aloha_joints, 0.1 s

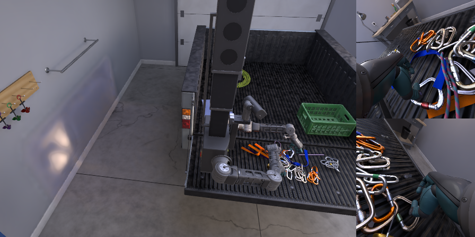R joints 79 -1 -98 79 54 -107 134, 514 46 57, 0 0 -100, 57 -82 0, 13, tips 17 27 106, 17 67 107, 6 43 74, -10 40 66. L joints 49 30 -29 61 59 -67 -31, 701 310 50, 0 1 -100, -82 57 1, 17, tips 17 -24 106, 17 -70 107, 6 -43 74, -10 -40 66. Torso joints 311. Base. Camera -95 -1114 1517, -11 76 -64, 99 14 -1
[0.847, 0.532, -0.503, 1.059, 1.033, -1.161, -0.534, 0.18, 0.017, -0.024, 0.106, 0.017, -0.070, 0.107, 0.006, -0.043, 0.074, -0.010, -0.040, 0.066, 1.374, -0.011, -1.712, 1.373, 0.948, -1.862, 2.345, 0.13, 0.017, 0.027, 0.106, 0.017, 0.067, 0.107, 0.006, 0.043, 0.074, -0.010, 0.040, 0.066, 0.311, 0.000, 0.000, 0.000]

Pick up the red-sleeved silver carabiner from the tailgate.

[0.843, 0.520, -0.504, 1.025, 1.021, -1.130, -0.534, 0.18, 0.016, -0.024, 0.106, 0.017, -0.070, 0.107, 0.006, -0.043, 0.075, -0.010, -0.040, 0.067, 1.355, -0.002, -1.726, 1.370, 0.931, -1.842, 2.347, 0.13, 0.017, 0.028, 0.106, 0.017, 0.067, 0.107, 0.006, 0.043, 0.075, -0.010, 0.040, 0.066, 0.311, 0.000, 0.000, 0.000]
